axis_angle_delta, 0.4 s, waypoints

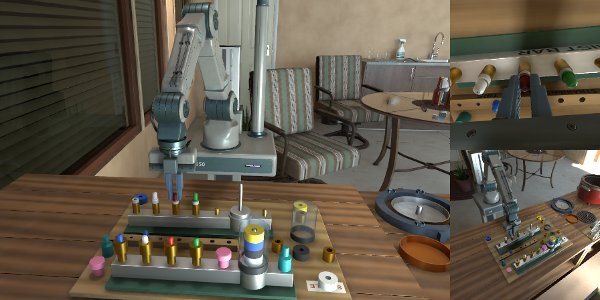R 585 -69 909, 0 0 -100, -4 100 0, 11. Base. Camera 1330 114 1308, -94 -7 -34, -8 100 0

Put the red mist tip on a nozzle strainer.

position: 0.0 0.0 0.0; rotation: 0.03 -1.00 -0.06 0.1; gripper: 2.4
base: 0.0 0.0 0.0
